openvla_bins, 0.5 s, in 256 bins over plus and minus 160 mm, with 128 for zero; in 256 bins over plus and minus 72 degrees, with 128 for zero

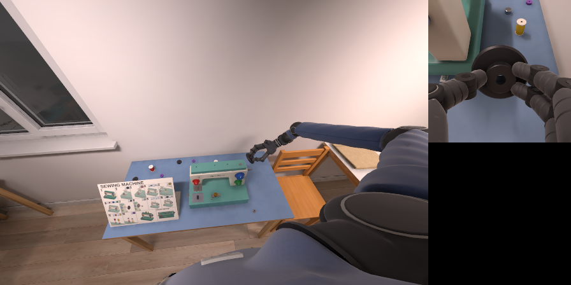R 294 103 1063, -74 52 42, -6 -68 73, 33, tips 0 -29 176, 15 26 178, -15 27 178. Base. Head -20 45. Camera 1745, -1 -70 -71

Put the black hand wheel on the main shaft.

155 150 88 127 100 154 31 128 128 128 128 128 128 128 128 128 128 128 128 128 128
